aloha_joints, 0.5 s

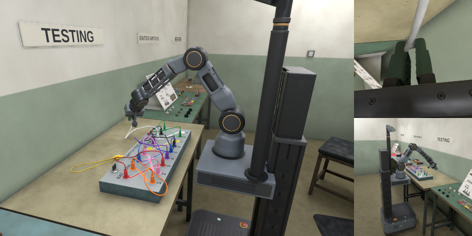R joints -2 28 104 -65 29 -75, 610 -67 120, 52 -42 -74, 73 68 13, 11. Torso joints 434. Base. Camera 35 958 532, 27 -90 -34, -96 -29 2
[-0.028, 0.485, 1.822, -1.129, 0.503, -1.311, 0.12, 0.434, 0.000, 0.000, 0.000]

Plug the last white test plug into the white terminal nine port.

[0.106, 0.263, 1.931, -0.333, 0.602, -1.947, 0.00, 0.434, 0.000, 0.000, 0.000]
